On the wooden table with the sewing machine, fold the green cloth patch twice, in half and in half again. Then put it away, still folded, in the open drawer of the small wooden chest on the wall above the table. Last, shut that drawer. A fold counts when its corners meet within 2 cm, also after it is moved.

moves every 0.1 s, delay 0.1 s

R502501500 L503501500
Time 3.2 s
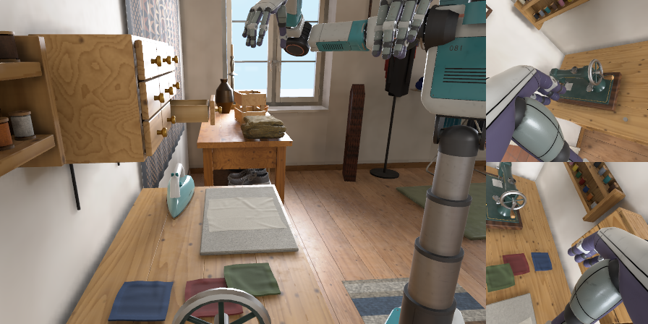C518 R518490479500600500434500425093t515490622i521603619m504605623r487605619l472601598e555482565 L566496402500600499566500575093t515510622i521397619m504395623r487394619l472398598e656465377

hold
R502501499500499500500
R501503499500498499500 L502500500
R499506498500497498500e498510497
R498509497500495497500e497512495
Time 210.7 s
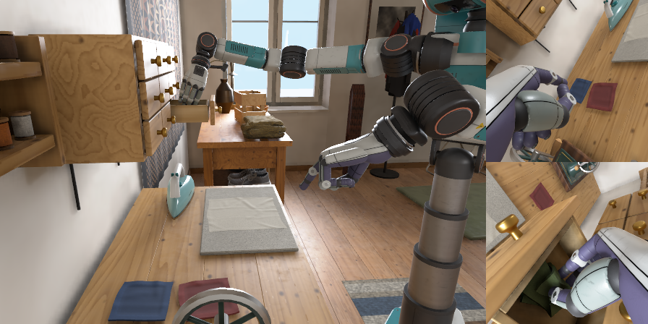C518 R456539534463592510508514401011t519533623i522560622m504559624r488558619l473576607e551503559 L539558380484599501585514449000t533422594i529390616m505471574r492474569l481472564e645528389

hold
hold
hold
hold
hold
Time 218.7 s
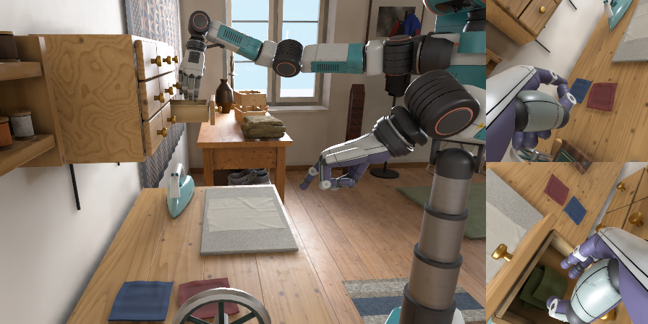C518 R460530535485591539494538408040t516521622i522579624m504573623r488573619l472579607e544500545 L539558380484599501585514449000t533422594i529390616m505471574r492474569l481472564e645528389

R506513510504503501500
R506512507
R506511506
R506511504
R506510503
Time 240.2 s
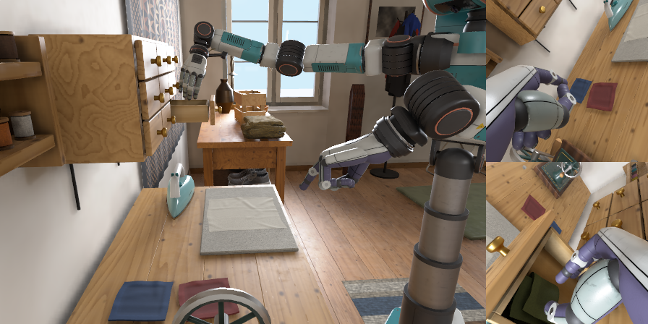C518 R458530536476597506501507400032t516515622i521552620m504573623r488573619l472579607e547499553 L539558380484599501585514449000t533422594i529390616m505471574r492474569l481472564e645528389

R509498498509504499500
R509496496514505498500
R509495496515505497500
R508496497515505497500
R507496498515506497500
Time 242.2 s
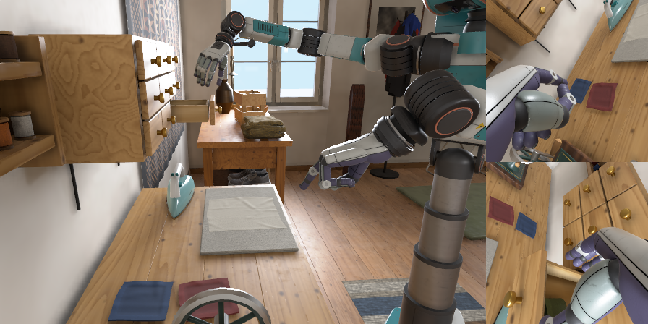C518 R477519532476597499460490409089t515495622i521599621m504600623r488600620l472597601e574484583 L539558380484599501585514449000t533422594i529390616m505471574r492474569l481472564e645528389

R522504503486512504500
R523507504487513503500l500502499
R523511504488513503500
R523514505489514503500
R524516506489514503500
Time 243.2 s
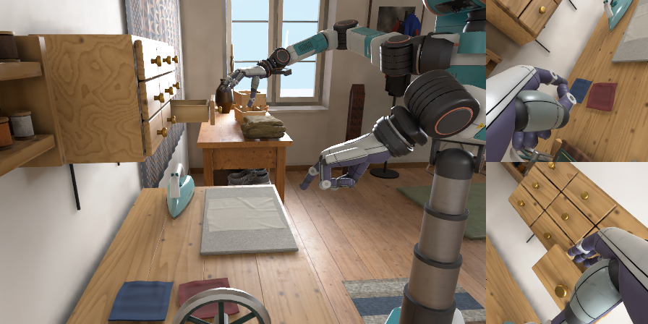C518 R498534537455586475428448453093t515490622i521603619m504605623r488606619l471601598e608477596 L539558380484599501585514449000t533422594i529390616m505471574r492474569l481472564e645528389

R504524501493515505500e478493493
R496526499496514507500e465498490
R488521499498511505500e463507491
R483513498499506503500e467512493
R482505498e472513494
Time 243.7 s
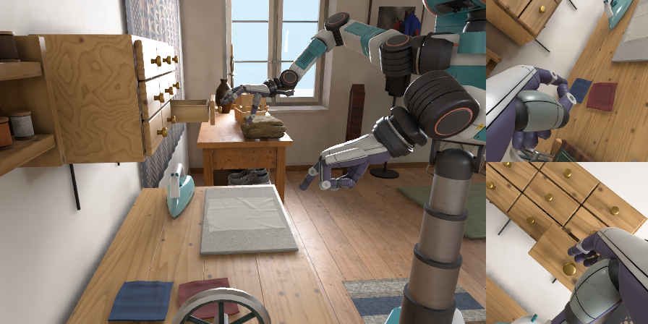C518 R493545537443579479425439474093t515490622i521603619m504605623r488606619l471601598e596474592 L539558380484599501585514449000t533422594i529390616m505471574r492474569l481472564e645528389

R481501498e475513494
R478499498e477513494
R474500498e474514492
R471500497r499503499e473516491
R470500497e472518490
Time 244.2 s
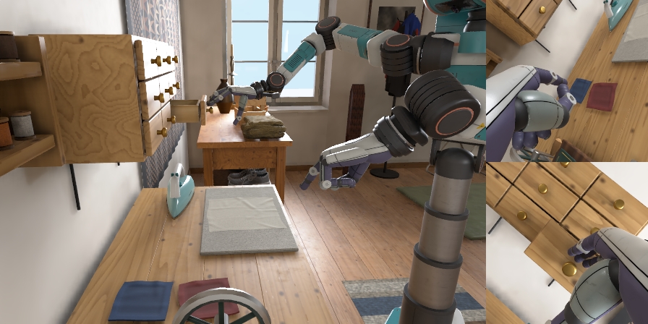C518 R480545537442579479425439474093t515490622i521603619m504605623r488604620l471601598e587478589 L539558380484599501585514449000t533422594i529390616m505471574r492474569l481472564e645528389

R469500497e470520488
R469500497r499504498e471519487
R471500497e473520487
R474500497r498504498e476521488
R481499497
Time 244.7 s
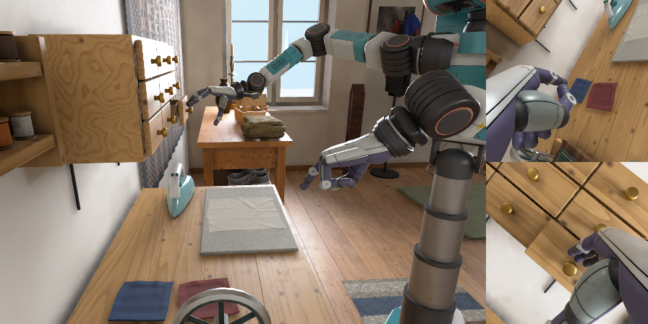C518 R464545535442579479425439474093t515490622i521603619m504605623r488605619l471601598e578483585 L539558380484599501585514449000t533422594i529390616m505471574r492474569l481472564e645528389

R488499497
R491499498r499504499
R492499498
R491499498r499504499
R492499497
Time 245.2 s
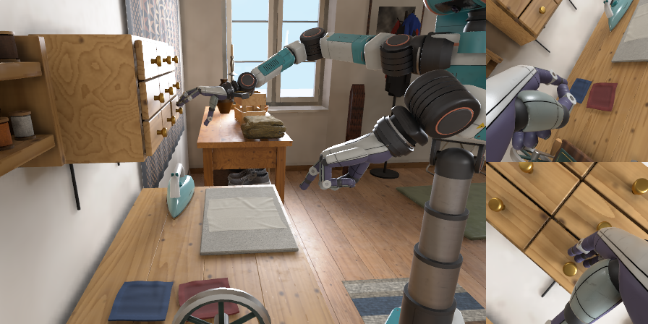C518 R456545535442579479425439474093t515490622i521603619m504605623r488604620l471601598e572487582 L539558380484599501585514449000t533422594i529390616m505471574r492474569l481472564e645528389

R496499497r499505498
Rr498509497
Rm500502499r497510496
R499501498r497512496
R500501498m500503499r497513495
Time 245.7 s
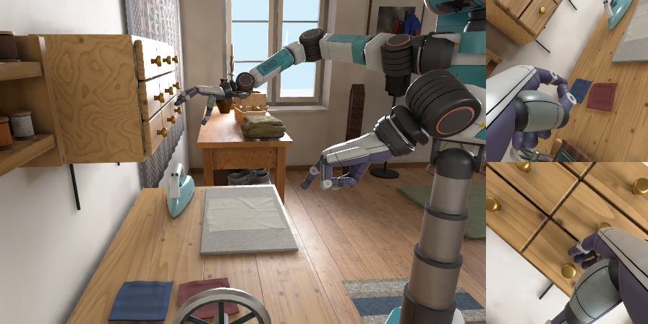C518 R455545535441578480426438474093t515490622i521603619m504604623r489600621l471601598e571488581 L540558380484599501585514449000t533422594i529390616m505471574r492474569l481472564e645528389

R509500499
R519497500500500499500r496514494
R531494502r497509496
R540492502m500499501r501497501
R541492502r502493503e519491510
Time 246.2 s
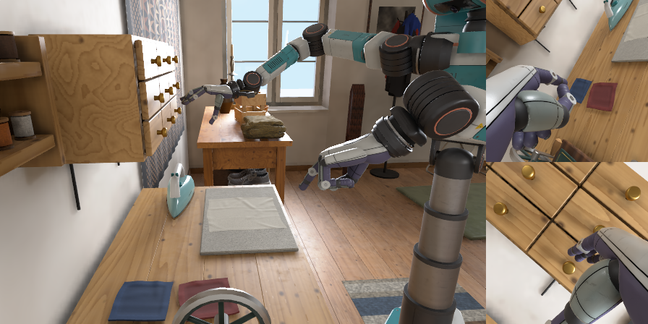C518 R467543536442579480426438474093t515490622i521603619m504606623r485613616l471601598e579481585 L539558380484599501585514449000t533422594i529390616m505471574r492474569l481472564e645528389

R539494502m500499500r502492503e519495510
R533494502e515495507
R527495502r501498501e510496504
R517498501e503501502
Re495507500
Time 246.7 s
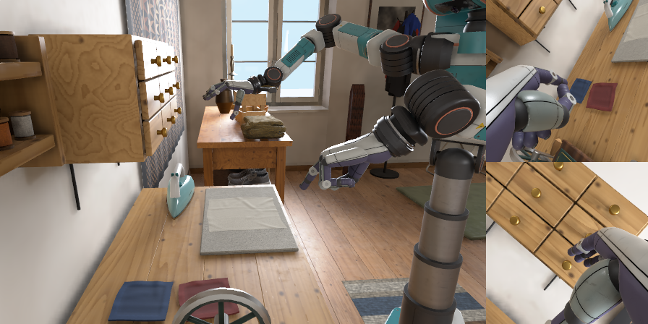C518 R482540537442579480425438474093t515490622i521603619m504605623r487606619l471601598e590474589 L539558380484599501585514449000t533422594i529390616m505471574r492474569l481472564e645528389

R501500499
hold
hold
hold
R502499499
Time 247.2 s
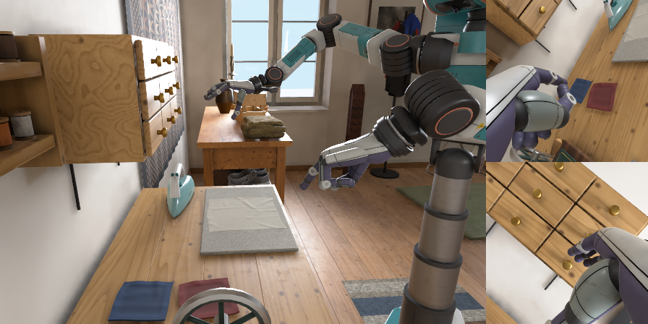C518 R482540537442579480425439474093t515490622i521603619m504605623r488606620l471601598e590474589 L539558380484599501585514449000t533422594i529390616m505471574r492474569l481472564e645528389

hold
hold
hold
hold
hold
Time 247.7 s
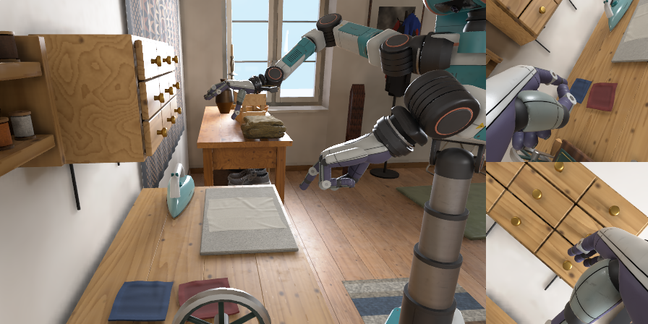C518 R482540537442579480425439474093t515490622i521603619m504605623r488606620l471601598e590474589 L539558380484599501585514449000t533422594i529390616m505471574r492474569l481472564e645528389

hold
hold
hold
L504500501
hold
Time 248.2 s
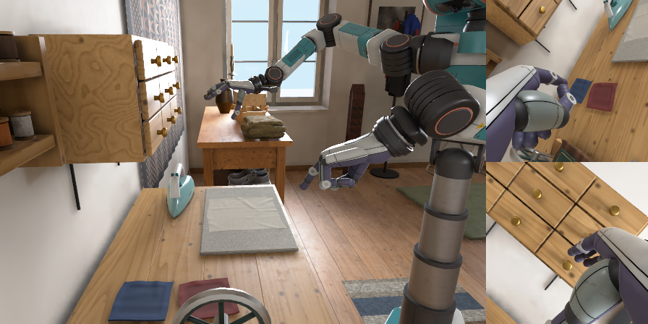C518 R482540537442579480425439474093t515490622i521603619m504605623r488606620l471601598e590474589 L539558380484599501585514449000t533422594i529390616m505471574r492474569l481472564e645528389

hold
hold
hold
Lt500507507i498501500m500499505r500500501
Lt496529523i496503502m500491524r499499514l501499505
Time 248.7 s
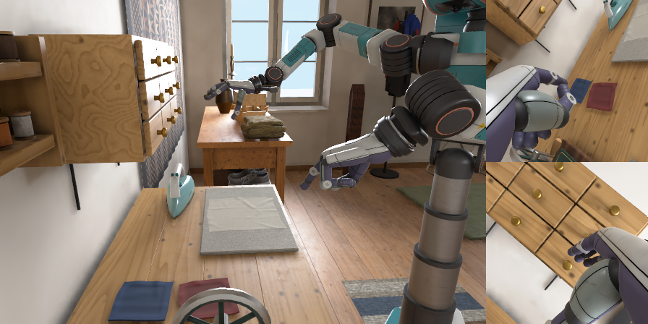C518 R482540537442579480425439474093t515490622i521603619m504605623r488606620l471601598e590474589 L540558380484599501585514449000t533423596i529390616m505471575r492474569l481472564e645528389

Lt491560529i494505503m499465544r497480542l498489526
Lt487568521i494505502m499435542r494448551l493462540
Lt487559507m499443525r497427534l489437529
Lt490536498i498502501m500459506r498440510l493439508
Lm500480499r501473499l498463495
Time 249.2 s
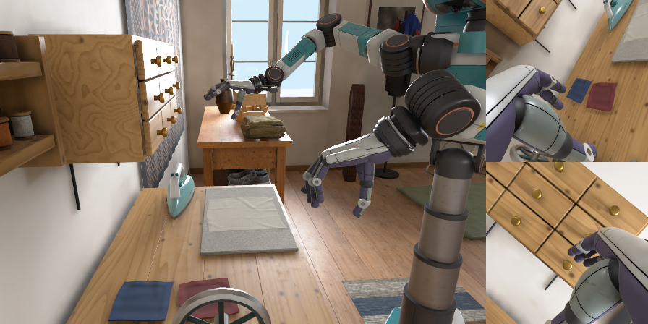C518 R482540537442579480425439474093t515490622i521603619m504605623r488606620l471601598e590474589 L540558380484599501585514449088t518503624i521396619m504405624r487406622l471414605e645528389

Lr500488497l501486494
Ll501495497
hold
hold
hold
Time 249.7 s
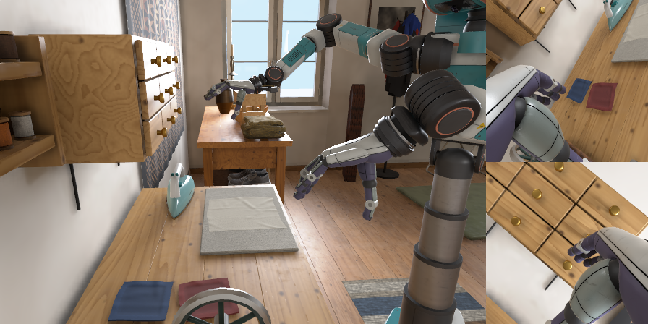C518 R482540537442579480425439474093t515490622i521603619m504605623r488606620l471601598e590474589 L540558380484599501585514449093t515510622i521397619m504395623r487394620l472399598e645528389

hold
hold
hold
hold
hold
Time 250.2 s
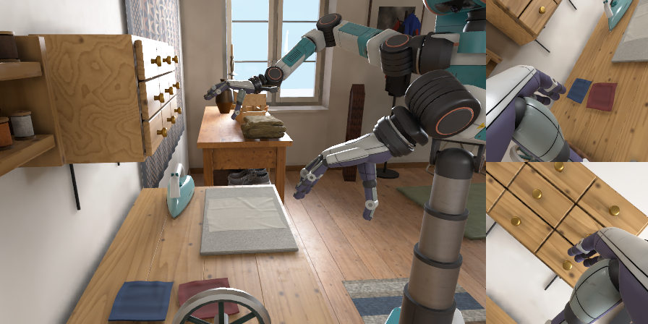C518 R482540537442579480425439474093t515490622i521603619m504605623r488606620l471601598e590474589 L540558380484599501585514449093t515510622i521397619m504395623r487394620l472399598e645528389

hold
hold
hold
hold
hold
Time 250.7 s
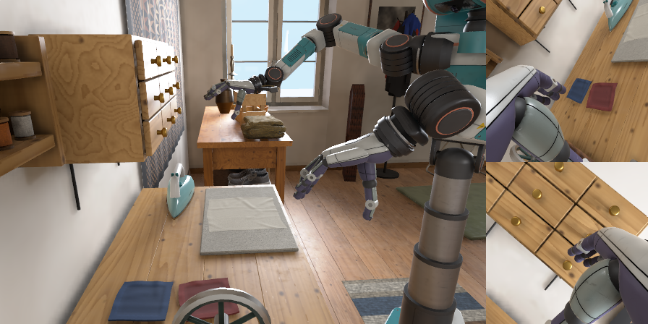C518 R482540537442579480425439474093t515490622i521603619m504605623r488606620l471601598e590474589 L540558380484599501585514449093t515510622i521397619m504395623r487394620l472399598e645528389

done
